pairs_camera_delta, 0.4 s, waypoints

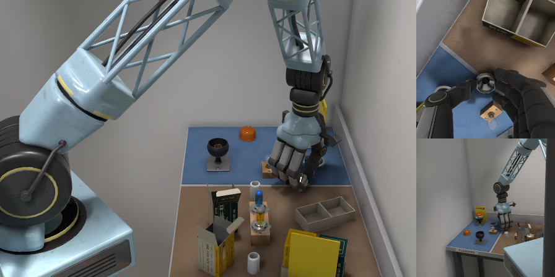R 225 89 1346, 2 86 51, -79 33 -52, 39, tips 0 -31 175, 30 27 177, 0 31 178, -30 27 177. Camera 803, -2 -86 -51

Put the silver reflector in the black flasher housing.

position x=+0 y=-3 z=-2 grip=-16 thumb thumb_x=+0 thumb_y=+5 thumb_z=-1 index index_x=+0 index_y=+0 index_z=+0 middle middle_x=+0 middle_y=-5 middle_z=-1 ring ring_x=+0 ring_y=+0 ring_z=+0
